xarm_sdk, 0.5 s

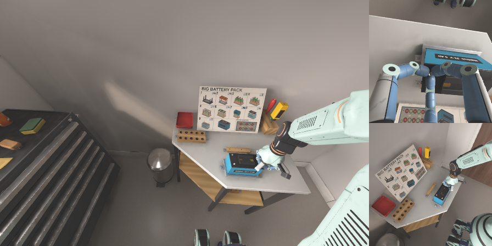R 345 -135 98, 0 1 -100, 38 92 1, 6, tips 0 -11 132, 10 5 132, -10 5 132. Base. Camera 54 215 682, 69 5 -72, 7 -100 0
arm.set_servo_cartesian([345.5, -135.3, 98.2, 179.7, 0.0, 157.6])
arm.set_gripper_position(38)
arm.move_thumb(0.0, -11.2, 131.7)
arm.move_index(9.7, 5.1, 132.0)
arm.move_middle(-10.0, 5.3, 131.9)
base.move(0.0, 0.0, 0.0)

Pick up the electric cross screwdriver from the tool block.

arm.set_servo_cartesian([345.4, -135.3, 97.7, 179.7, 0.0, 157.7])
arm.set_gripper_position(61)
arm.move_thumb(0.0, -13.2, 131.8)
arm.move_index(11.6, 5.9, 132.0)
arm.move_middle(-11.0, 6.3, 131.8)
